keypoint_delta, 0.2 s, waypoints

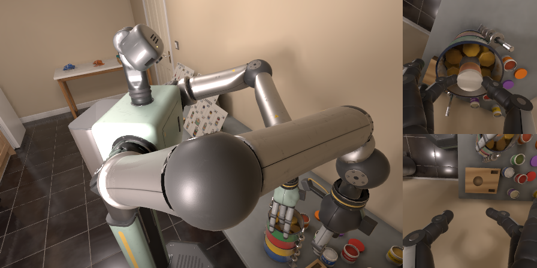R 262 510 289, -1 100 0, 82 0 57, 52, tips 0 -36 145, 23 99 132, 0 34 147, -23 100 132. L 249 670 479, 9 99 -5, 58 0 82, 34, tips 0 27 144, 23 -78 145, 0 -25 146, -23 -78 145. Base. Camera 1665, -4 55 84, 100 7 0

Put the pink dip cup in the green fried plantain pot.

R500500500496500497504500503t500500500i500504496m500500500r500504496 L498516500494500488510500511t500468486i500500500m500545474r500500500 B500500500
